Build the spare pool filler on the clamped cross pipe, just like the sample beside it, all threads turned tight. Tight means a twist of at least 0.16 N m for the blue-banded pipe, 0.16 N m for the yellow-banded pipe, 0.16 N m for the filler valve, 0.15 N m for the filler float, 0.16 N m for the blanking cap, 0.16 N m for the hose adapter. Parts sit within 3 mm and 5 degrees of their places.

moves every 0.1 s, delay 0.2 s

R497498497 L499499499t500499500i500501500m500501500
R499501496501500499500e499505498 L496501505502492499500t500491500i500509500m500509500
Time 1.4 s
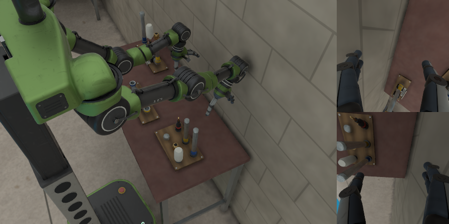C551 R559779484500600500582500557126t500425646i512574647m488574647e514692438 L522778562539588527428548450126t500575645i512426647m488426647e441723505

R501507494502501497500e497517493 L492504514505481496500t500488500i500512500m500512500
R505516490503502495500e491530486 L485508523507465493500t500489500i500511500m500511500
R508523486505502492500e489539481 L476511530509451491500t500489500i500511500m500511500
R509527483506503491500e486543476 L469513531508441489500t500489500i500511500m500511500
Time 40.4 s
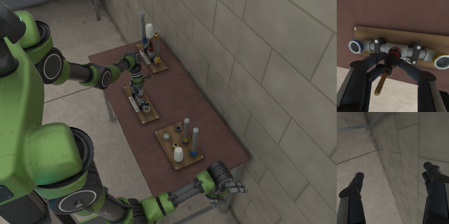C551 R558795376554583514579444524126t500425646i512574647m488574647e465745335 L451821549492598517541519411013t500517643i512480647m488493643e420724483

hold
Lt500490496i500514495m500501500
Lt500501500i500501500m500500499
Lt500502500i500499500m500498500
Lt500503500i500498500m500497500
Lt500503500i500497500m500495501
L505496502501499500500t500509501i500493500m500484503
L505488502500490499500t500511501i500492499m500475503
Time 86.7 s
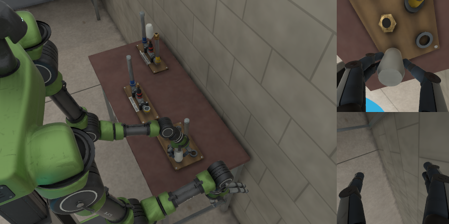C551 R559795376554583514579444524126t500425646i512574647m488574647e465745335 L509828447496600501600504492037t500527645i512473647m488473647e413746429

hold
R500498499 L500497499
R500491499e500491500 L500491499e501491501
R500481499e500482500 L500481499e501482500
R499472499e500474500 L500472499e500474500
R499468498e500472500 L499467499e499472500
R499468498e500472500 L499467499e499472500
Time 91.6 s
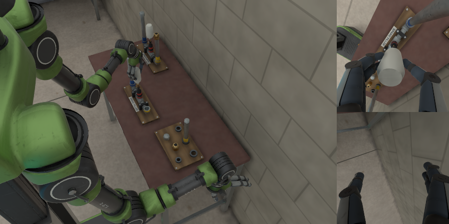C551 R559780376554583514579444524126t500425646i512574647m488574647e465730335 L452787550497600496554505584037t500527645i512473647m488473647e410726458

L499506498
L499504498500503500500
L499502498500514500500
L499502498500530501500
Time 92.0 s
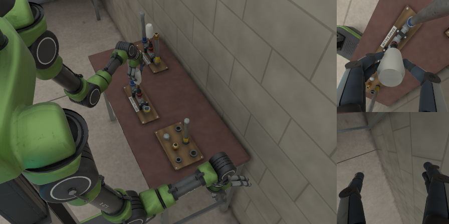C551 R559780376554583514579444524126t500425646i512574647m488574647e465730335 L452789550497600496555505583037t500527645i512473647m488473647e411726458

L499502498500548501500
L499502498500562501500
L499502498500571499500
L499502498500576498500
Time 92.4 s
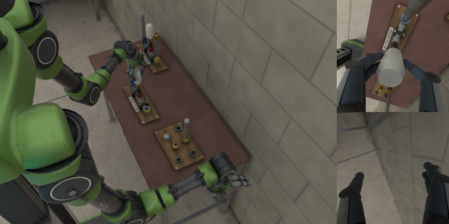C551 R559780376554583514580444524126t500425646i512574647m488574647e465730335 L452789550494600498584506554037t500528645i512473647m488474647e410724461

L499502498500577498500
L499501498499577498500
L498501498499577498500
L498501499498577499500
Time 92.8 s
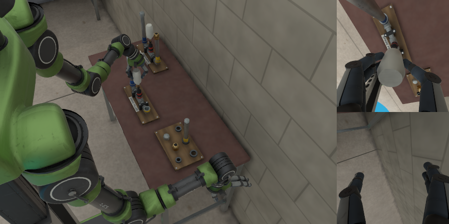C551 R559780375554583514579444524126t500425646i512574647m488574647e465730335 L452789550495600503596505474037t500528645i512474646m488474646e412719472

L498501499498577499500
L499501499498577500500
L499501498499577500500
L499501498499577501500
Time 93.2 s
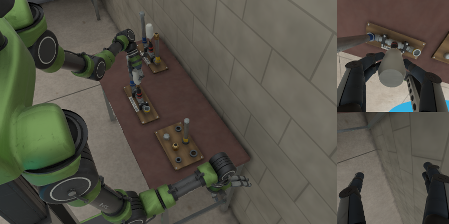C551 R559780375554583514579444524126t500425646i512574647m488574647e465730335 L452789550499600504544504411037t500529645i512475646m488475646e418708485

L499501498499577501500
L499501498500577501500
L498501498500577501500
L498501498500577501500
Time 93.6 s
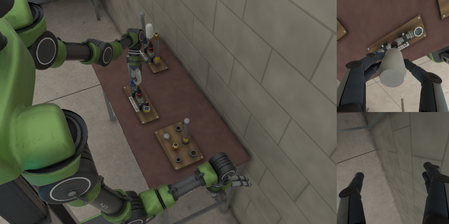C551 R559780376554583514579444524126t500425646i512574647m488574647e465730335 L452790550502600504463504407037t500529645i512475646m488475646e426698492

L499501498501577502500
L499501498501577502500
L499501498501577502500
L499501499501578502500
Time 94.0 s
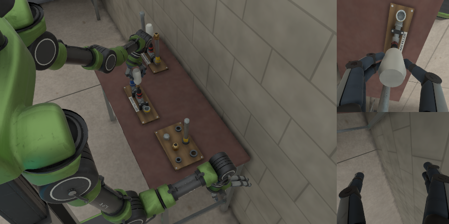C551 R559780376554583514579444524126t500425646i512574647m488574647e465730335 L452790550505600501406505466037t500529645i512475646m488475646e427706482

L498501499501578501500
L499500499501577501500
L499501499502577501500
L499501499502577501500
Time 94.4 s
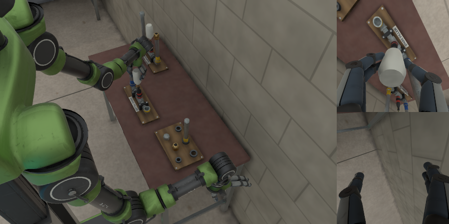C551 R559780376554583514579444524126t500425646i512574647m488574647e465730335 L452790550504600497418505557037t500529645i512474646m488475646e422718469

L499501498502577500500
L499500499502575500500
L499500499502567500500
L499500499502556500500
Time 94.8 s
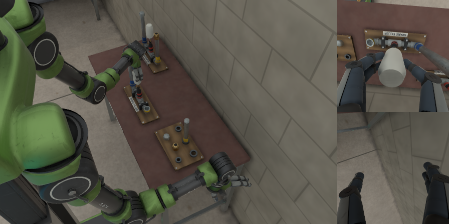C551 R559780376554583514579444524126t500425646i512574647m488574647e465730335 L452790550501600496478505597037t500529645i512474646m488475646e415724459

L499500500502537500500
L499500499502520499500
L499500499
hold
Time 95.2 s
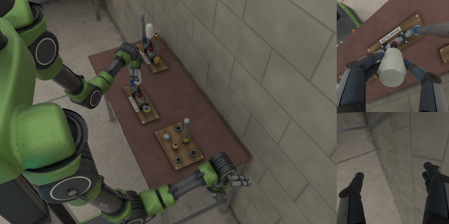C551 R559780376554583514579444524126t500425646i512574647m488574647e465730335 L452790550499600497527503596037t500528645i512474646m488474646e411726456

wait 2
Lt500494499i500504499m500504499
L499500499500498500500t500501500i500501500m500501500
L499500499500486500500t500502500i500499500m500499500
L499499499500471500500t500503500i500497500m500497500
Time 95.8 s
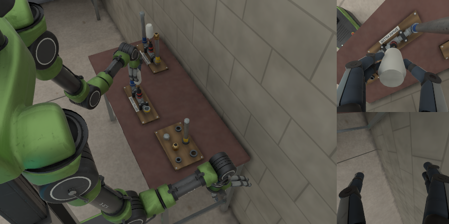C551 R559780376554583514579444524126t500425646i512574647m488574647e465730335 L452790550500600498529502596038t500529645i512474646m488474646e411726456

L500498499500452500500t500503500i500496500m500496500
L500497499500438500500t500503500i500496500m500496500
L501497499500429500500t500501500i500496500m500496500
L500497500501424500500t500501500
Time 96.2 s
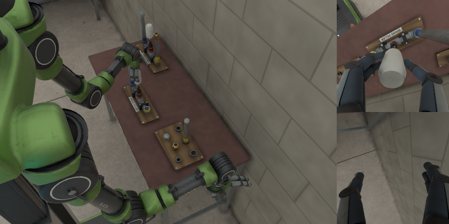C551 R559780376554583514579444524126t500425646i512574647m488574647e465730335 L452790550501600496496504600044t500532645i512471646m488471647e414725458

L500497500501423501500
L499498500501423501500
L499498499500423501500i500499500m500499500
L499498499500423501500
